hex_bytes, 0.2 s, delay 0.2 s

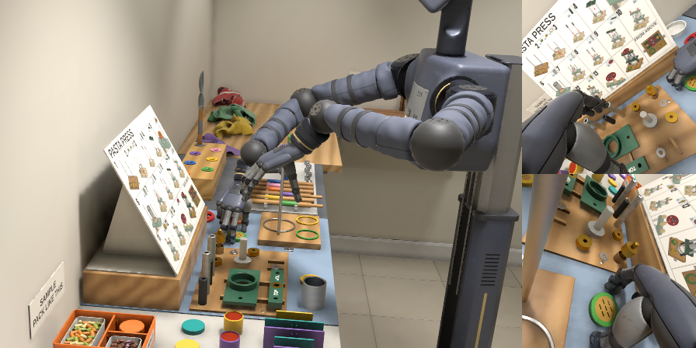R -23 706 1641, -1 100 -1, -43 -1 -90, 66, tips 15 6 124, 24 87 126, 6 87 125, -10 40 66, -22 39 59. L 56 517 1429, 0 100 0, 100 0 -5, 96, tips 15 12 123, 21 -106 124, 4 -106 125, -13 -107 122, -28 -104 102. Base. Camera 1521, 2 31 95, 100 -6 0

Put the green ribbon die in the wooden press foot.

80080080080080080055C80081F7FF8007EA8008007DF7FF800800800800800800800800800800800800000800800800800800800800800800800800800800800800800800800
